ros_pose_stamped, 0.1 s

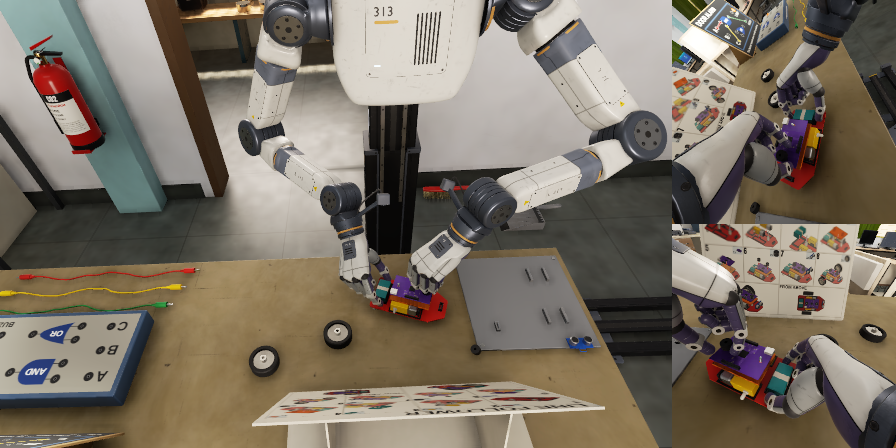R 380 -60 25, 17 51 -84, 96 -27 3, 33, tips 21 14 124, 16 81 125, 6 44 73, -10 40 65, -22 40 58. L 400 31 70, -1 2 -100, -39 92 2, 9, tips 9 -31 124, 21 -64 126, 7 -44 75, -10 -41 67, -21 -40 60. Base. Camera 932 -108 771, -72 -5 -70, -1 100 -7
right_pose: {position: {x: 0.3804, y: -0.0602, z: 0.0246}, orientation: {x: -0.764, y: -0.582, z: -0.231, w: 0.158}}
right_gripper: {position: 0.0332}
right_thumb: {thumb_x: 0.0207, thumb_y: 0.0142, thumb_z: 0.1240}
right_index: {index_x: 0.0157, index_y: 0.0812, index_z: 0.1248}
right_middle: {middle_x: 0.0061, middle_y: 0.0437, middle_z: 0.0732}
right_ring: {ring_x: -0.0096, ring_y: 0.0400, ring_z: 0.0652}
right_little: {little_x: -0.0216, little_y: 0.0397, little_z: 0.0585}
left_pose: {position: {x: 0.3997, y: 0.0315, z: 0.0704}, orientation: {x: 0.196, y: -0.980, z: -0.011, w: 0.004}}
left_gripper: {position: 0.0088}
left_thumb: {thumb_x: 0.0094, thumb_y: -0.0306, thumb_z: 0.1243}
left_index: {index_x: 0.0210, index_y: -0.0642, index_z: 0.1262}
left_middle: {middle_x: 0.0068, middle_y: -0.0445, middle_z: 0.0750}
left_ring: {ring_x: -0.0096, ring_y: -0.0409, ring_z: 0.0669}
left_little: {little_x: -0.0211, little_y: -0.0399, little_z: 0.0602}
base: {forward: 0.0000, left: 0.0000, turn_left: 0.000}

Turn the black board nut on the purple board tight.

right_pose: {position: {x: 0.3785, y: -0.0607, z: 0.0147}, orientation: {x: -0.765, y: -0.583, z: -0.220, w: 0.161}}
right_gripper: {position: 0.0317}
right_thumb: {thumb_x: 0.0151, thumb_y: 0.0154, thumb_z: 0.1239}
right_index: {index_x: 0.0154, index_y: 0.0790, index_z: 0.1250}
right_middle: {middle_x: 0.0061, middle_y: 0.0437, middle_z: 0.0725}
right_ring: {ring_x: -0.0096, ring_y: 0.0400, ring_z: 0.0653}
right_little: {little_x: -0.0215, little_y: 0.0397, little_z: 0.0585}
left_pose: {position: {x: 0.4008, y: 0.0313, z: 0.0700}, orientation: {x: 0.196, y: -0.980, z: -0.012, w: 0.004}}
left_gripper: {position: 0.0074}
left_thumb: {thumb_x: 0.0164, thumb_y: -0.0326, thumb_z: 0.1233}
left_index: {index_x: 0.0150, index_y: -0.0612, index_z: 0.1252}
left_middle: {middle_x: 0.0068, middle_y: -0.0448, middle_z: 0.0743}
left_ring: {ring_x: -0.0096, ring_y: -0.0409, ring_z: 0.0662}
left_little: {little_x: -0.0206, little_y: -0.0400, little_z: 0.0594}
base: {forward: 0.0000, left: 0.0001, turn_left: 0.000}
